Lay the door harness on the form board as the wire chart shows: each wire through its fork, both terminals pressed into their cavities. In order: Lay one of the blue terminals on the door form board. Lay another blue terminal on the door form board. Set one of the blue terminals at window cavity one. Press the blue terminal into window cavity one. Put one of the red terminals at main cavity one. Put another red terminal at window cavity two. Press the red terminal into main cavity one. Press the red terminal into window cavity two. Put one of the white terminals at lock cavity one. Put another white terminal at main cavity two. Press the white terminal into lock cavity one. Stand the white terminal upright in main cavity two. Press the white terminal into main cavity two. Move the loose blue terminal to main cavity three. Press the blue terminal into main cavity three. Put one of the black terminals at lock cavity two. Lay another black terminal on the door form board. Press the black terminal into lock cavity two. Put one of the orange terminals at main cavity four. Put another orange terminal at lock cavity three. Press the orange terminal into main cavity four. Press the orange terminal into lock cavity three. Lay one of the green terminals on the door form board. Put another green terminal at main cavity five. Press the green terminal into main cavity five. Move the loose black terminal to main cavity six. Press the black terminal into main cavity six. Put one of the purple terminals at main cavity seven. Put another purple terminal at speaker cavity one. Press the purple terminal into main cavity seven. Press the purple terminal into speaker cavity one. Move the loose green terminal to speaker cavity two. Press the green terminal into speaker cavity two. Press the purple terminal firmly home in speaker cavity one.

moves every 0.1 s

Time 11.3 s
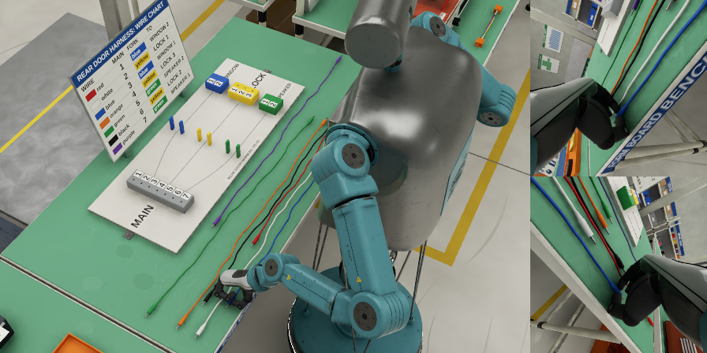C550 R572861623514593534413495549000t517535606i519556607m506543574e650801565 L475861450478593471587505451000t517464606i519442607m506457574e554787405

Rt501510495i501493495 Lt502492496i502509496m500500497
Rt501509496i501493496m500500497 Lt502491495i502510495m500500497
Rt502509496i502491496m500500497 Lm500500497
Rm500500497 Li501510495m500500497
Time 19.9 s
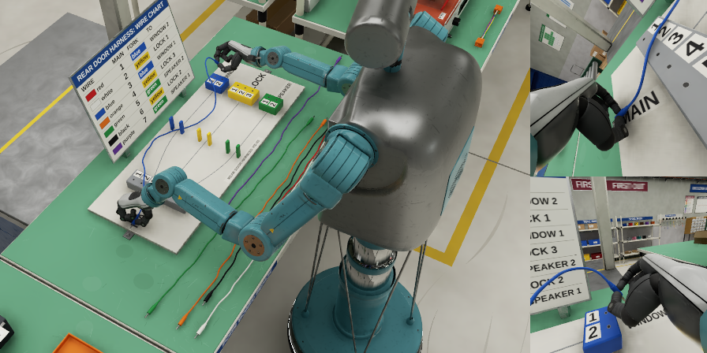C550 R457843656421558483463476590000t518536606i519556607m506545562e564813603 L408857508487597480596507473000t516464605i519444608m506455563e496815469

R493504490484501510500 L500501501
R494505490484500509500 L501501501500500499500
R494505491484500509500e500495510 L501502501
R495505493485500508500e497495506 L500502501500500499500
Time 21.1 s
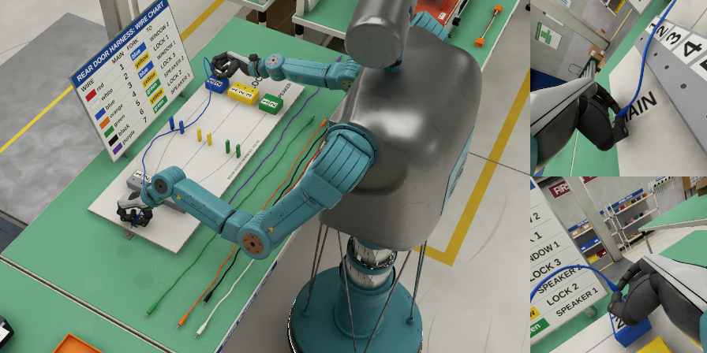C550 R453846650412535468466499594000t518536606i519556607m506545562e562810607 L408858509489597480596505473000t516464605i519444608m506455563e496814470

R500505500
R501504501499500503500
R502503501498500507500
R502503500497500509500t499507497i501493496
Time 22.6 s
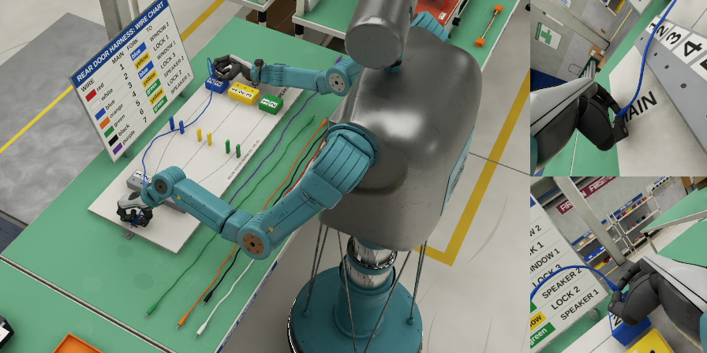C550 R453847650408521467466498594000t518537606i519556607m506545562e555808602 L408858509489597480596505473000t516464605i519444608m506455563e496814470

R500505500
R501505500
hold
hold
R501500500
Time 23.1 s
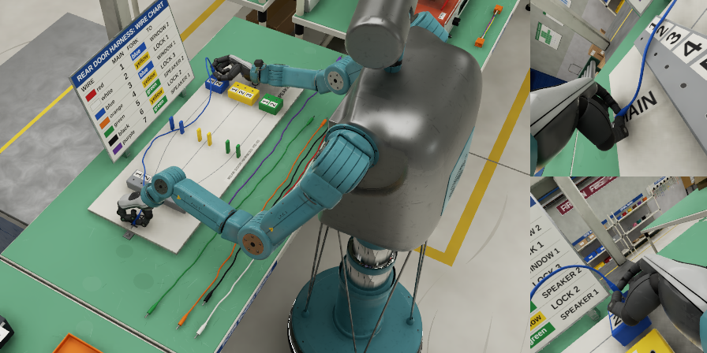C550 R453847650408521467466497594000t518537606i519556607m506545562e554807603 L408858509489597481596505473000t516464605i519444608m506455563e496814470

R500496500
R500495500
Rt500510495i503489493
Rt500506497i502492495m500501500
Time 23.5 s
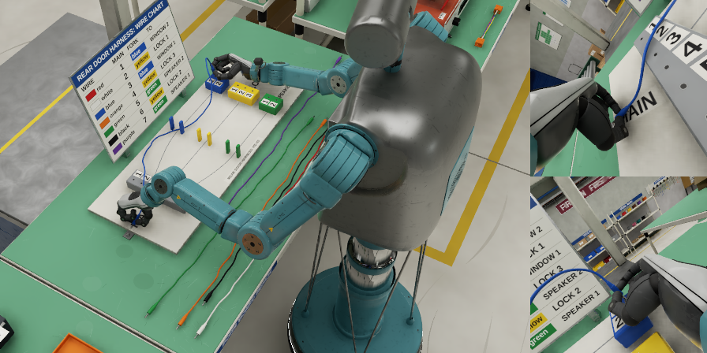C550 R453846650408521467466498594000t518537606i519556607m506545562e556809602 L408858509489597480596505473000t516464606i519444608m506455563e496814470

Rt499504498i501494496
hold
Rt500504498
hold
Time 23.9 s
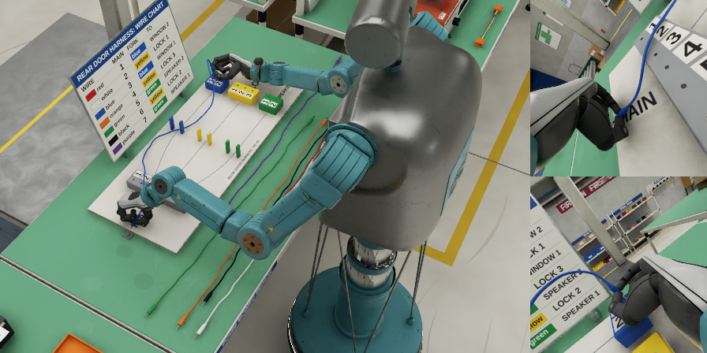C550 R453846650408521467466498594000t517536606i519556607m506545562e556809602 L408858509489597480596505473000t516464606i519444608m506455563e496814470

hold
R499500499
R499501498
R499503498
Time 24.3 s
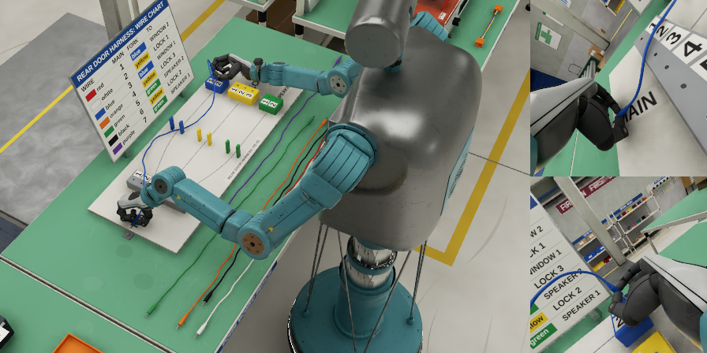C550 R453846650408521467466498594000t517536606i519556607m506546562e556809602 L408858509489597480596505473000t516464606i519444608m506455563e496814470

R500505499
R501504501
R501504502t500505498
R501504502t500507497i501492495
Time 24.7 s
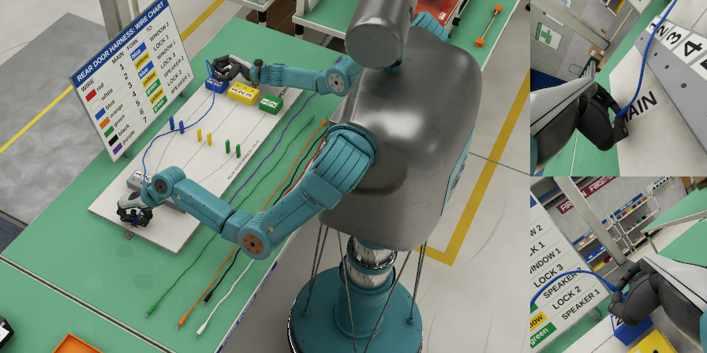C550 R453847650408521467466498594000t518536606i519555607m506546562e554808602 L408858509489597480596505473000t516464606i519444608m506455563e496814470

R501504501t500508496i502491494
Rt500510496i502490494
Rt500511495i502489493
Rt501512494i503488492
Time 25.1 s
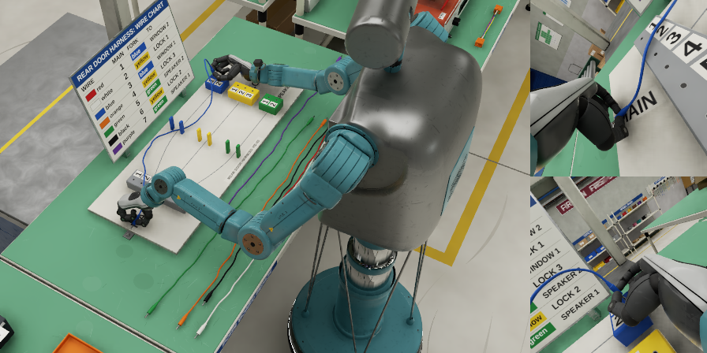C550 R453847650408521467466498594000t518537606i520555607m506546562e554807603 L408858509489597480596505473000t516464606i519444608m506455563e496814470

Rt500512494
hold
hold
hold
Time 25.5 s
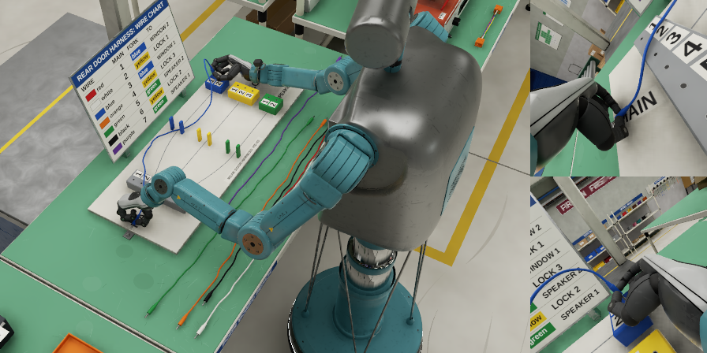C550 R453847650408521467466498594000t518537606i519555607m506546562e554807603 L408858509489597480596505473000t516464606i519444608m506455563e496814470

hold
hold
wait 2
R503503501
R503505501
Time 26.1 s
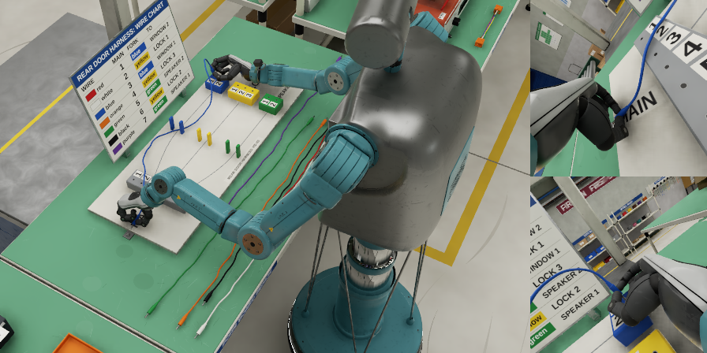C550 R453847650408521467466498594000t518537606i519555607m506546562e554807603 L408858509489597480596505473000t516464606i519444608m506455563e496814470

R502506501
R502506500
hold
hold
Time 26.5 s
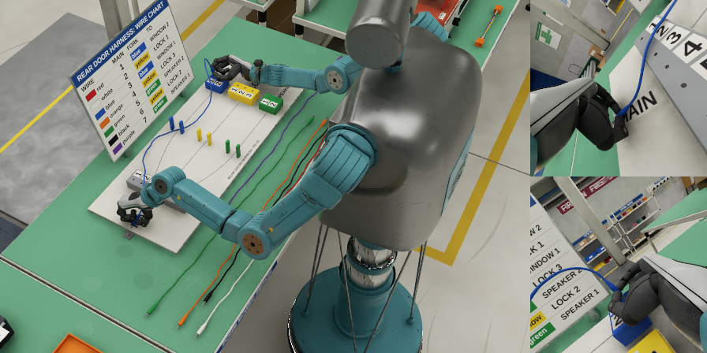C550 R453847650408520467466497594000t518537606i519555607m506546562e554807603 L408858509489597481596505473000t516464606i519444608m506455563e496814470

hold
R501501501
R500496500 Lt502495498
R500495500
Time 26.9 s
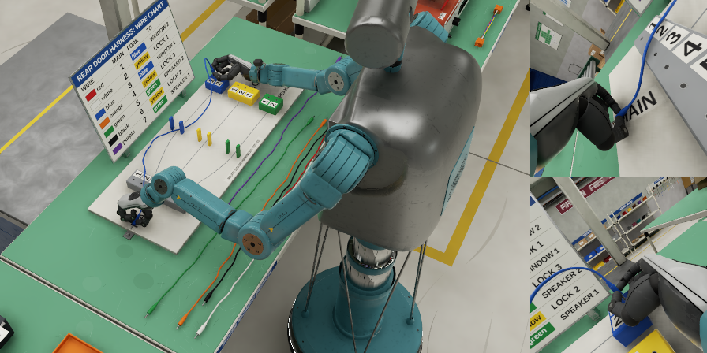C550 R453847650408521467466498594000t518537606i519555607m506546562e555808602 L408858509489597480596505473000t516464606i519444608m506455563e496814470

hold
R500499500t500508496i502491493
Rt499504499i501494496
hold
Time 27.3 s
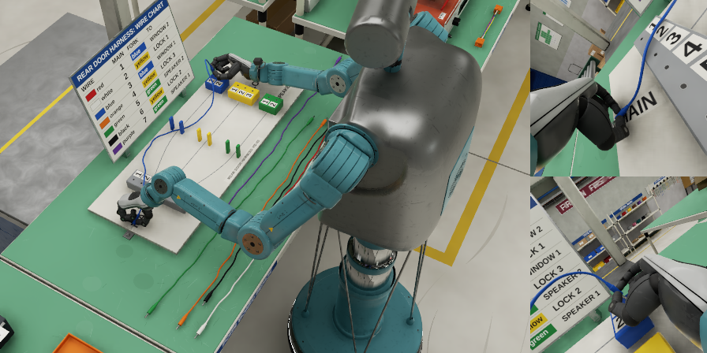C550 R453846650408521467466498594000t517537606i519556608m506546562e555809602 L408858509489597480596505473000t517464606i519444608m506455563e496814470

hold
Rt501504498
hold
hold
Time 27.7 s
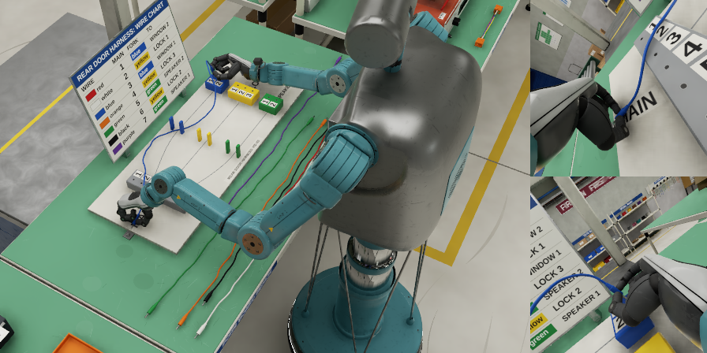C550 R453846650408521467466498594000t517536606i519556608m506546562e555809602 L408858509489597480596505473000t517464606i519444608m506455563e496814470

hold
hold
R499500499
R498501498
R498503498
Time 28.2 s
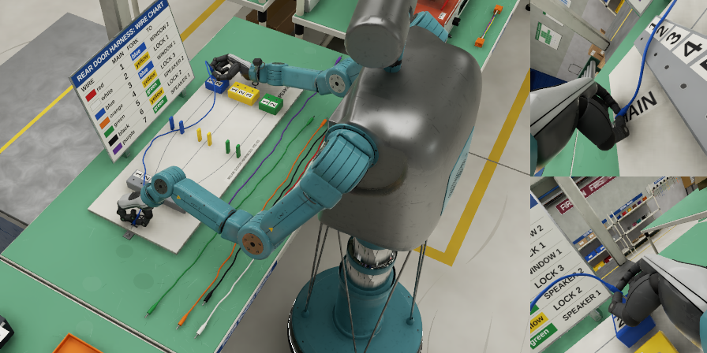C550 R452846649408521467466498594000t517536606i519556608m506546562e555808602 L408858509489597480596505473000t517464606i519444608m506455563e496814470

R500505499
R502505500
R504504501t500506498i501493495
R504504502t500507497i502491494
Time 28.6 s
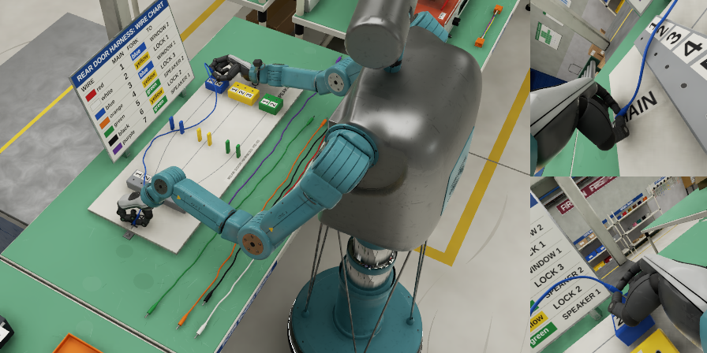C550 R453847649408521467466498594000t517536606i519555607m506546562e554808602 L408858509489597480596505473000t517464606i519444608m506455563e496814470

R504504502t500509496i502490493
Rt500507497i502491494
R502503501t500508496i502490493
Rt500510495i502489492
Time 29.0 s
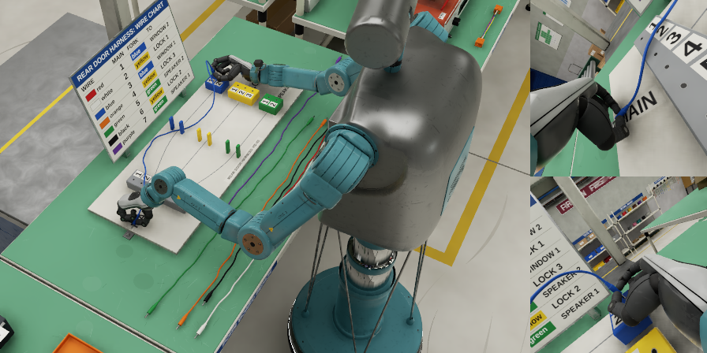C550 R453847650408521467466498594000t518537606i520555607m506546562e554808602 L408858509489597481596505473000t517464606i519444608m506455563e496814470

R501503501t500511495i502488492
Rt500512494i500488492
hold
Ri502488491
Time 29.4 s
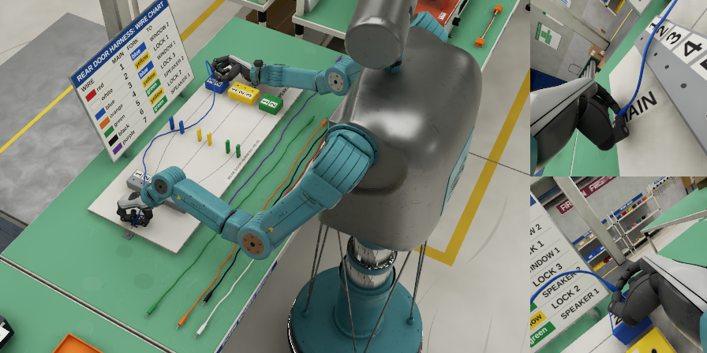C550 R453847650408521467466498594000t518537606i520555607m506546562e554808602 L408858509489597481596505473000t517464606i519444608m506455563e496814470

hold
hold
hold
hold
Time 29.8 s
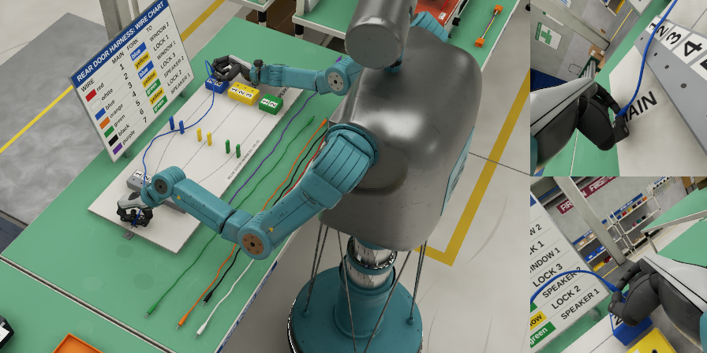C550 R453847650408521467466497594000t518537606i519555607m506546562e554808602 L408858509489597480596505473000t517464606i519444608m506455563e496814470

hold
hold
R502503501
R502503502
R502504502
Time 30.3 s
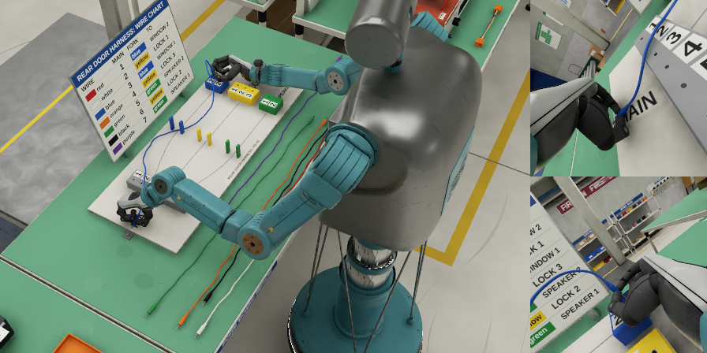C550 R453847650408521467465498594000t518537606i519555607m506546562e554807603 L408858509489597481596505473000t517464606i519444608m506455563e496814470

R502506501
hold
hold
hold
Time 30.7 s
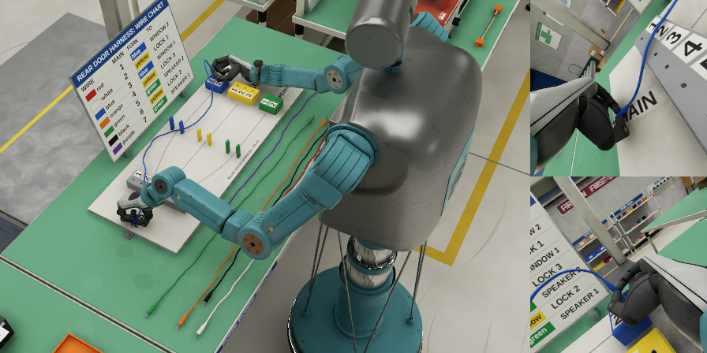C550 R453847650408521467466497594000t518537606i519555607m506546562e553807603 L408858509489597481596505473000t517464606i519444608m506455563e496814470

R501500501
R500496500
R500495500
Rt500510495i503489492
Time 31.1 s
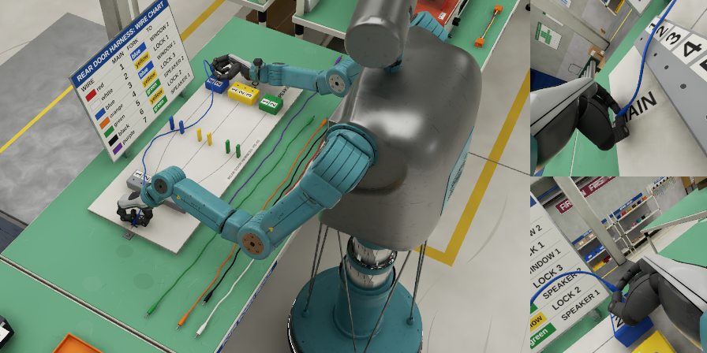C550 R453846650408521467466498594000t518537606i519555607m506546562e555808602 L408858509489597480596505473000t517464606i519444608m506455563e496814470

Rt500505498i502492495
Rt499503499i501494496
hold
hold
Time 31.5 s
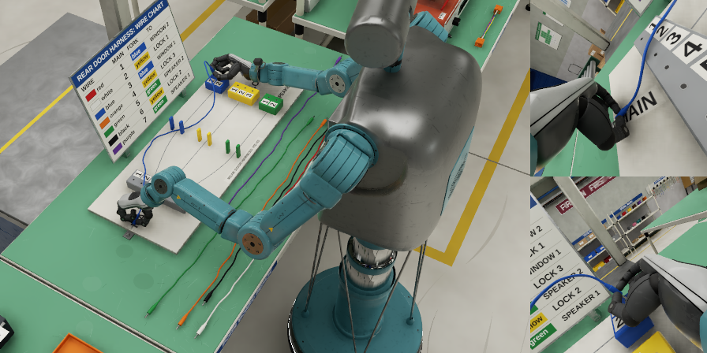C550 R453846650408521467466498594000t517536606i519555607m506546562e555808602 L408858509489597480596505473000t517464606i519444608m506455563e496814470

Rt500505499
hold
hold
R500500499 Lt499494497
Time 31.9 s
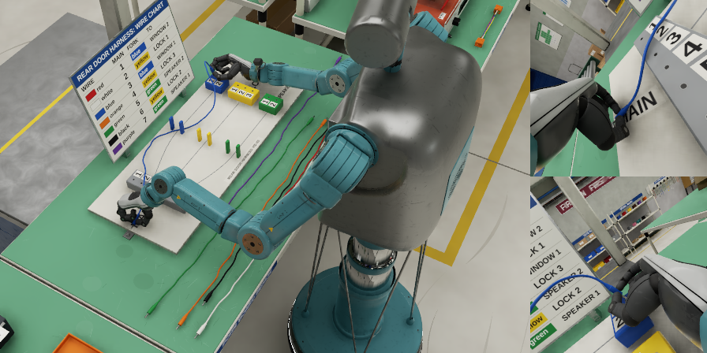C550 R453846650408521467466498594000t517536606i519555608m506546562e555808602 L408858509489597480596505473000t517464606i519444608m506455563e496814470

R500501498
R500503498
R500505499
hold
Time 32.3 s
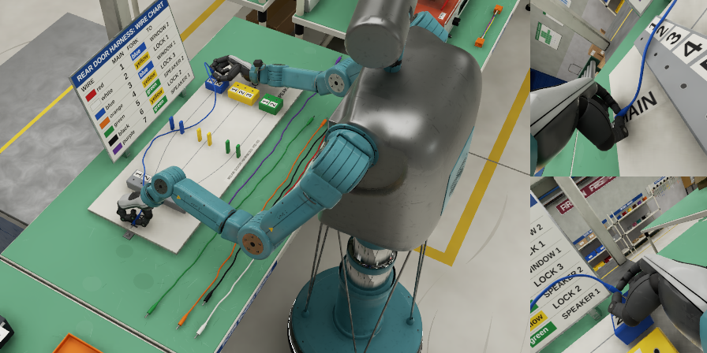C550 R452847649408521467466498594000t517536606i519555608m506546562e554808602 L408858509489597480596505474000t516464605i519444608m506455563e496814470

R501503501t501506497i502493494
R502502502t501508497i502491494
R503502503t500509496i502490493
R503503502t500510495i502489492
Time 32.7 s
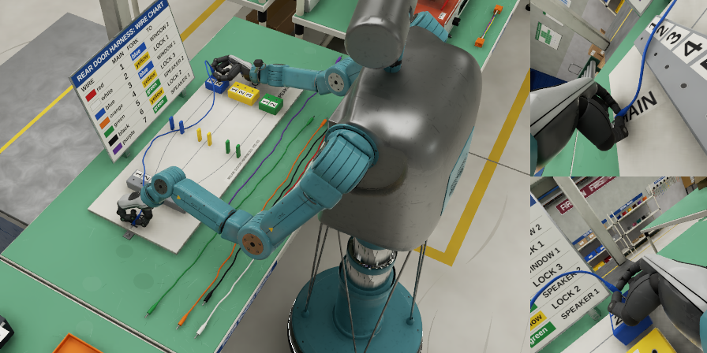C550 R453847650408521467466498594000t518537606i520555607m506546562e554808602 L408858509489597480596505474000t516464605i519444608m506455563e496814470

R502504501t500511494i502488491
Rt500512494
hold
hold
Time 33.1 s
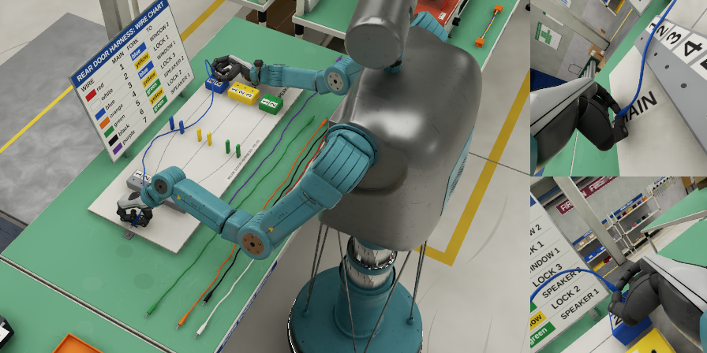C550 R453847650408521467466497594000t518537606i519555607m506546562e554807602 L408858509489597481596505474000t516464605i519444608m506455563e496814470

hold
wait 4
R502503501 Lt501495498
hold
R502504501
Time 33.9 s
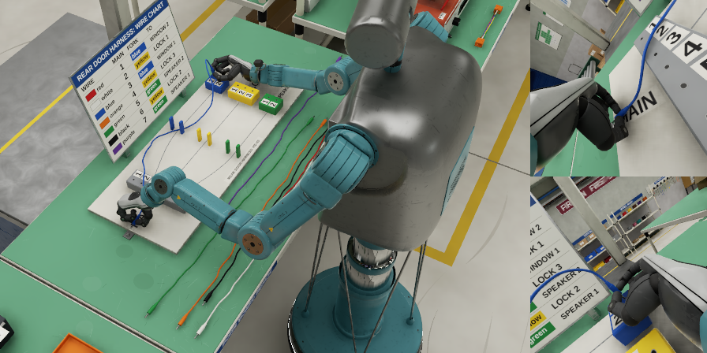C550 R453847650408521467466498594000t518537606i519555607m506546562e554807602 L408858509489597480596505473000t516464605i519444608m506455563e496814470

R502506501
hold
hold
hold
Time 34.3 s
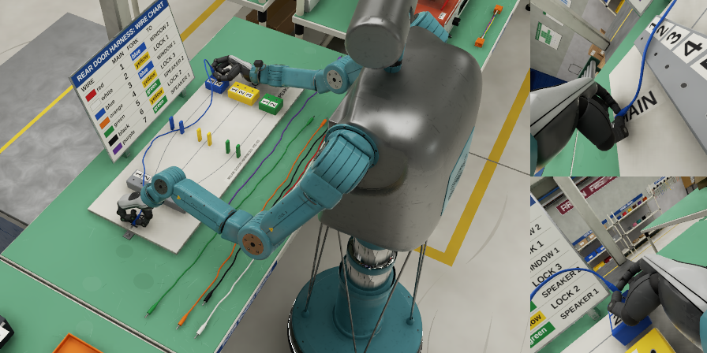C550 R453847650408520467466497594000t518537606i519555607m506546562e553807603 L408858509489597481596505474000t516464606i519444608m506455563e496814470

hold
hold
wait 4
R503503502
R504502502
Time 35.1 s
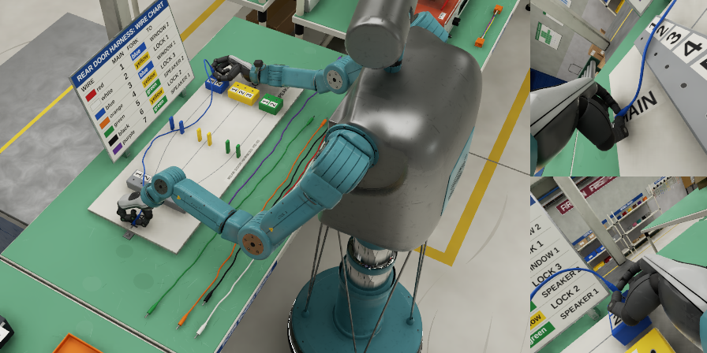C550 R453847650408521467466497594000t518537606i519555607m506546562e553807603 L408858509489597481596505473000t516464606i519444608m506455563e496814470

R504502502
hold
hold
hold
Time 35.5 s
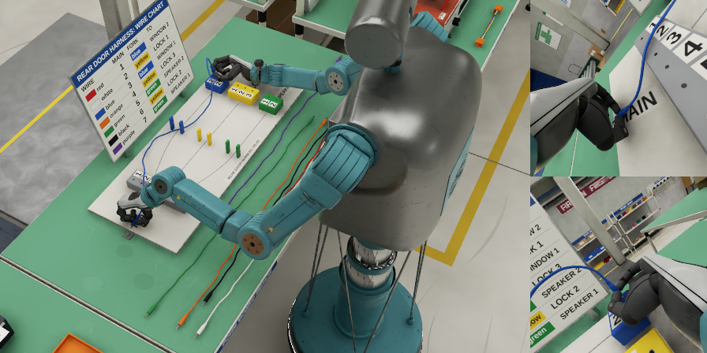C550 R453847650408521467465498594000t518537606i519555607m506546562e554808603 L408858509489597481596505474000t516464606i519444608m506455563e496814470

R503505501t500514492i503485489
R503507501t501517490i504483487
R503508501i504483486
hold
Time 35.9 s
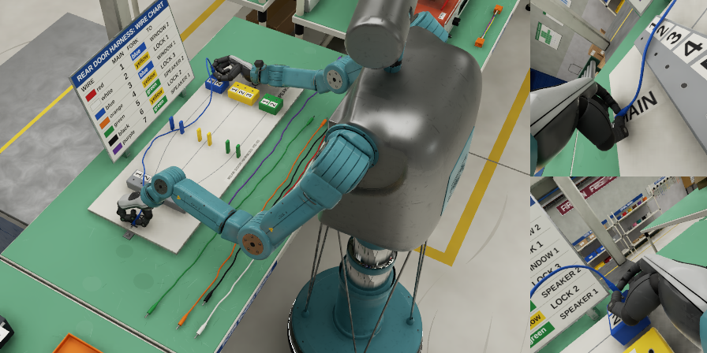C550 R453848650408520467466497594000t519537606i519555607m506546562e553806603 L408858509489597481596505474000t516464606i519444608m506455563e496814470

Ri504482486
hold
hold
hold
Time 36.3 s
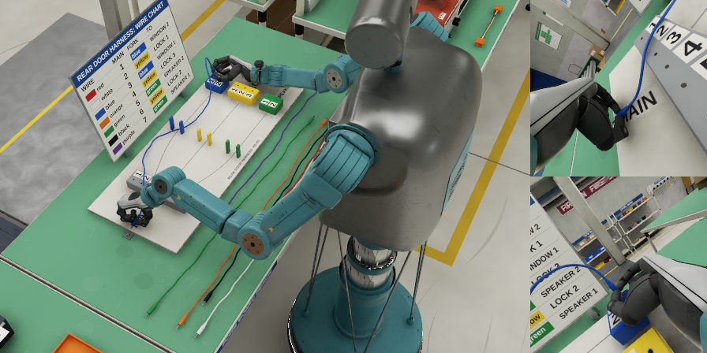C550 R453848650408520467466497594000t519537606i519555607m506546562e553806603 L408858509489597481596505473000t516464606i519444608m506455563e496814470

R504505501
R505504501
hold
R505504500
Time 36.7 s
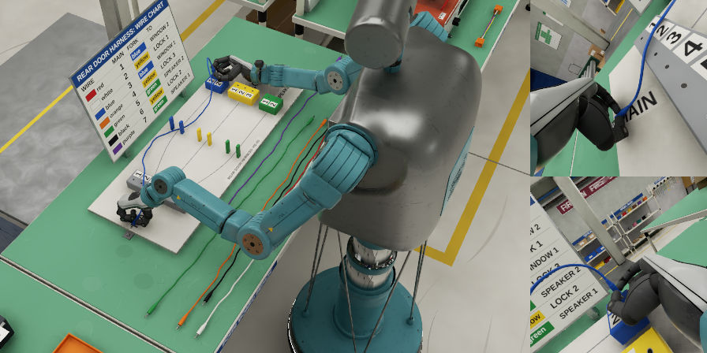C550 R453848650408521467465497594000t519537606i519555608m506546562e554807603 L408858509489597480596505474000t516464606i519444608m506455563e496814470

hold
R504504500
R503504500
R502504500
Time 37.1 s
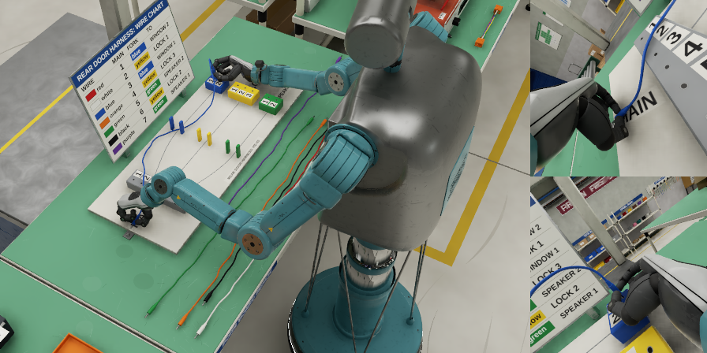C550 R453848650408521467466497594000t519537606i519555608m506546562e554808602 L408858509489597480596505473000t516464606i519444608m506455563e496814470

hold
hold
R504499503501500498500
R504494503502499496500
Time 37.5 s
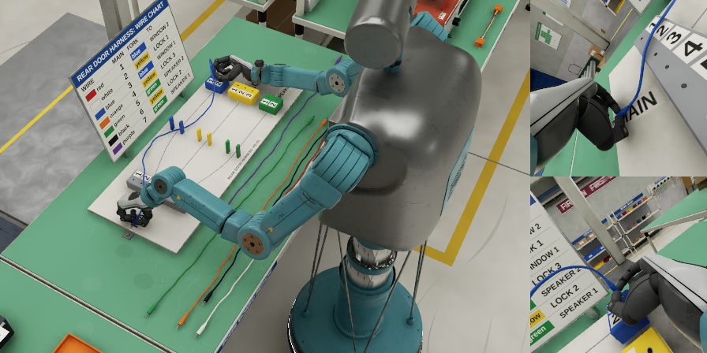C550 R454847650408522466465497594000t519537606i519555608m506546562e555808602 L408858509489597480596505473000t516464606i519444608m506455563e496814470

R506492504505497494500
R509494505508495491500
R509496506510494489500e524502522
R510498507510494488500
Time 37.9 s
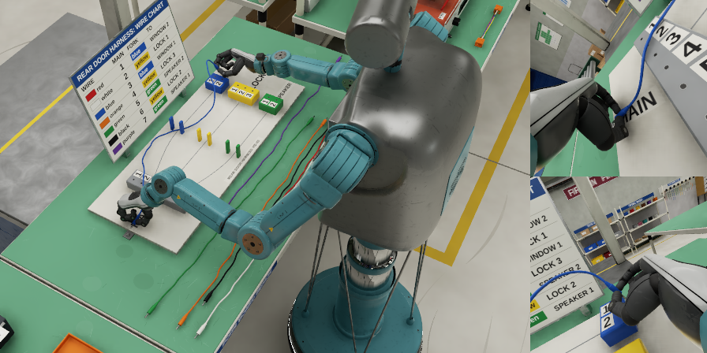C550 R457846652415539464458491590000t518537606i519555608m506546562e564811607 L408858509489597481596505473000t516464606i519444608m506455563e496814470

R511499507511493488500
R512499507511493488500
R512499507511493487500t500515491i504483486
R512500507511493487500t499511494i503486489m500500499
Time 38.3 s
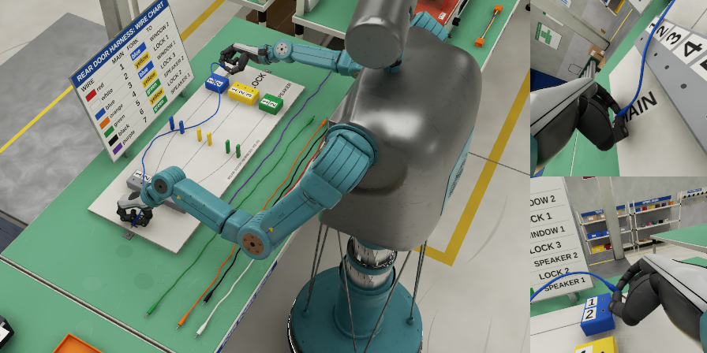C550 R463846655428559465447485584000t518537606i519555608m506546562e571808617 L408858509489597480596505473000t516464606i519444608m506455563e496814470

R511500508512492487500t499507497i502490492
R511501507512492487500t499506498i502491493
R511501507511493486500
R511501507511493486500m500500501
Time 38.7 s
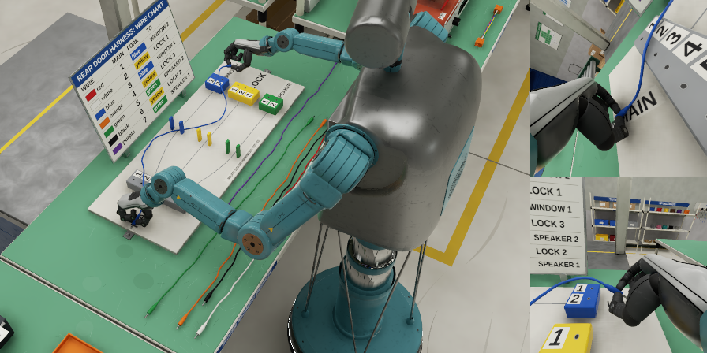C550 R468848659445577469436483575000t516537606i519555608m506546562e574805622 L408858509489597480596505473000t516464606i519444608m506455563e496814470

R511502507512493487500
R511504507512493487500
R511505507511493487500
R511505507511493487500
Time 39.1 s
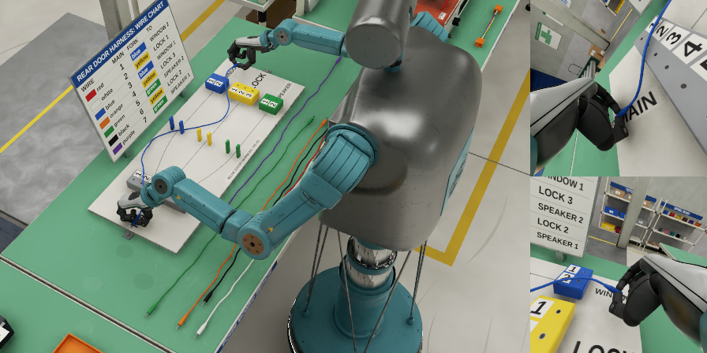C550 R473850662463591479425484565000t516537606i519555608m506546562e574802626 L408858509489597480596505473000t516464606i519444608m506455563e496814470

R511507506512493486500
R510507506512493486500
R510507506511493487500
R511509505511493488500
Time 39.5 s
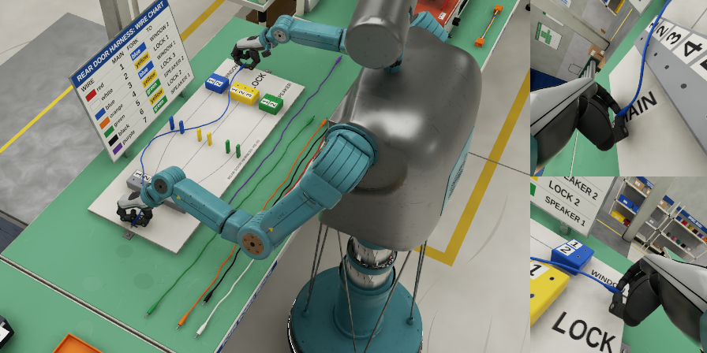C550 R479853665483598493417489554000t516537606i519555608m506546562e573799628 L408858509489597480596505473000t516464606i519444608m506455563e496814470

R510509505510494489500
R508509504509495490500 Lt502495498
R505509503506496492500
R503509502504497495500
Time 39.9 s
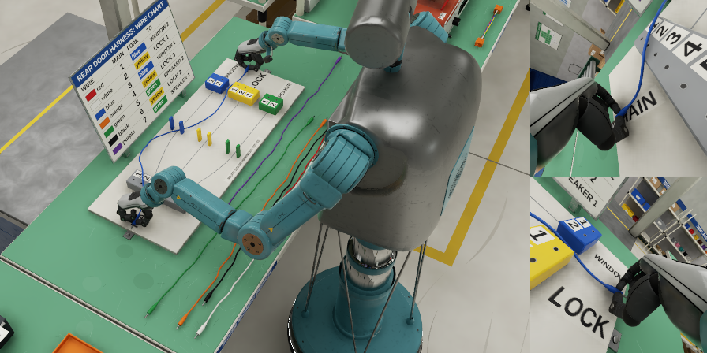C550 R482857667496600503412495547000t516537606i519555608m506546562e572798628 L408858509489597480596505473000t517464606i519444608m506455563e496814470

R502506501
R501502500
Rt502506497
hold
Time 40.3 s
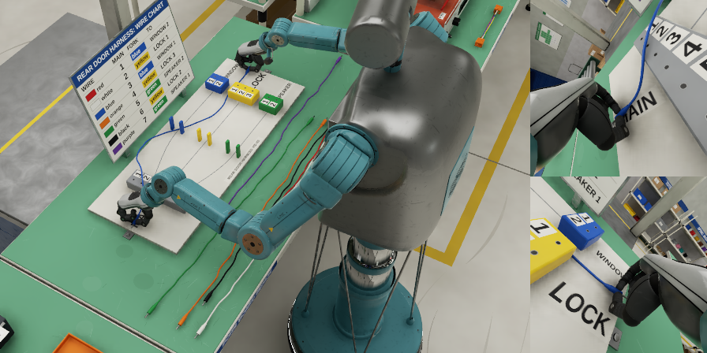C550 R483858667496600504412495547000t516537606i519555608m506546562e572798628 L408858509489597480596505473000t517464606i519444608m506455563e496814470

hold
Rt501505498i502493495
Rt500502500i500498499
R500501500t500499500i500501500
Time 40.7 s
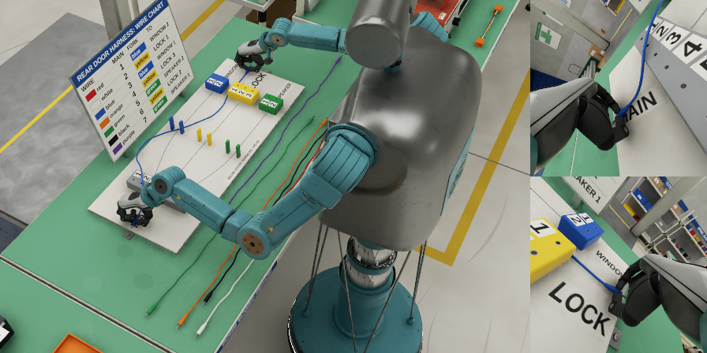C550 R483858667496600504412495547000t517536606i519556608m506546562e572798628 L408858509489597480596505473000t517464606i519444608m506455563e496814470

Ri499501500
Rt500498500i500502500
Rt500497501i500502500
Rt500496501i500503500
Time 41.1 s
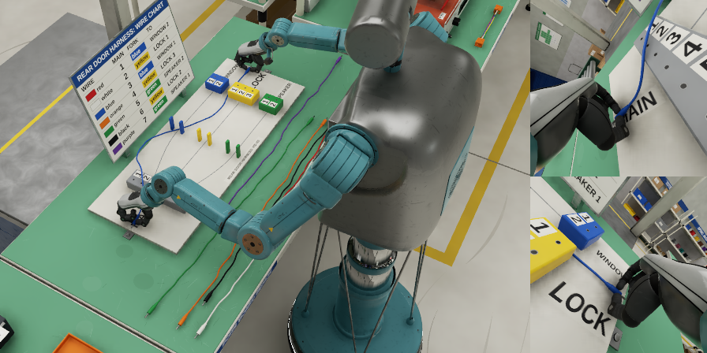C550 R483858667496600504412495547004t517533607i519558608m506546562e572798628 L408858509489597480596505473000t517464606i519444608m506455563e496814470

Rt500498500i499504500m500499503
Rm500499506
Rt501500500
R500499500501501499500t501500500m500500506
